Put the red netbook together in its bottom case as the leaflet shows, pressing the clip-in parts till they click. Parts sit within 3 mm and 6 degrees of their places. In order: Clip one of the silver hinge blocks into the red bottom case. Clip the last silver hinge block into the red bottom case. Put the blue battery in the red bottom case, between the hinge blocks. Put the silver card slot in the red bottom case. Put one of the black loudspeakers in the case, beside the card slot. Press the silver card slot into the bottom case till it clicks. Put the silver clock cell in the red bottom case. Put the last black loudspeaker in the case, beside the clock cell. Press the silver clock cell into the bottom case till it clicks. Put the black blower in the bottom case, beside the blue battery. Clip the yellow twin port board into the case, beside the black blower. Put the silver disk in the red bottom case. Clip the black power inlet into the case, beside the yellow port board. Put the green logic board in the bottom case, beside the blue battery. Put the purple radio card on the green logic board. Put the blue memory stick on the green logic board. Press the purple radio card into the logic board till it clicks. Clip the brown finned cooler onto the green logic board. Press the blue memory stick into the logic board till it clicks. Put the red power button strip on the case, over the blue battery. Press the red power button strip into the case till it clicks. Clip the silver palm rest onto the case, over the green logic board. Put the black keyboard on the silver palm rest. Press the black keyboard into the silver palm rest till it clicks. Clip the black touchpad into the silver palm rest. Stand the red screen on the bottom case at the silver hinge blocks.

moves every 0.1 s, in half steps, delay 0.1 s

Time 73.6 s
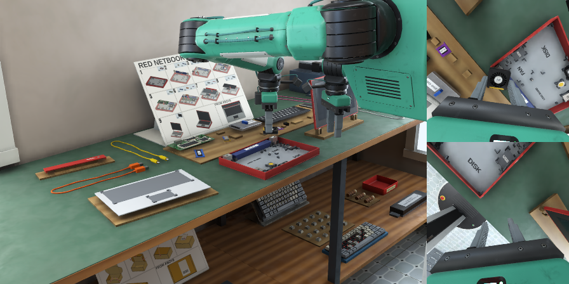C520 R587633634500600500480500598045e646546697 L539633646500600500485500401047e488548575

L509510442500576500500
L509506451500564500500
L507504463500548500500
L505502476500532500500
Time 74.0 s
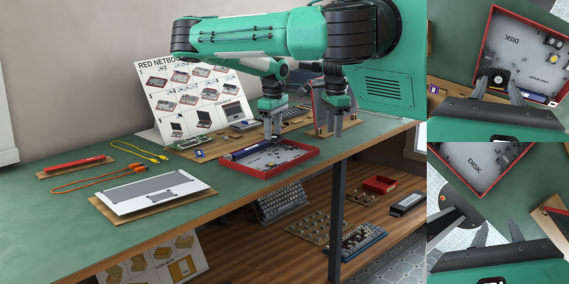C520 R587633634500600500480500598045e646546697 L541635634500600501434501424047e483547569

L502500487498516499500
hold
hold
hold
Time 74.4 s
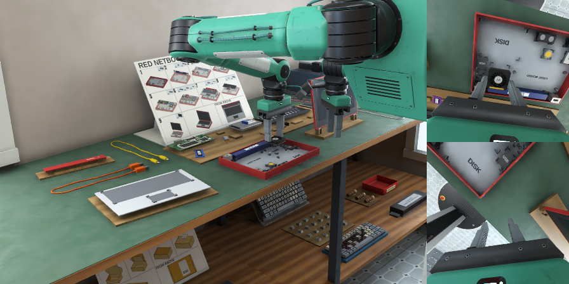C520 R587633634500600500480500598045e646546697 L541636633500600500429500429047e482547568

L502512496
L502524496
L500526496
L499522497503500499500
